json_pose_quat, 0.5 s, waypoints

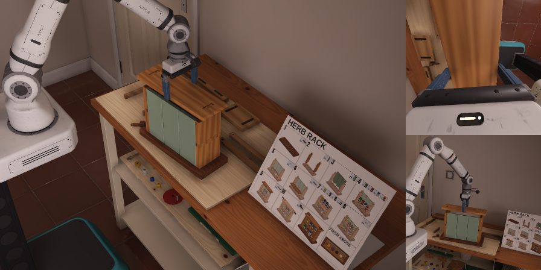R 498 -235 279, 0 -1 -100, -99 -11 0, 110. Base. Camera -328 -1443 1310, 46 61 -65, 80 -61 0
{"arm": {"position": [0.498, -0.235, 0.279], "rotation": [0.002, 0.746, -0.666, 0.003], "gripper": 0.110}, "base": [0.000, 0.000, 0.000]}

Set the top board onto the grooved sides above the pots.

{"arm": {"position": [0.498, -0.234, 0.255], "gripper": 0.100}}
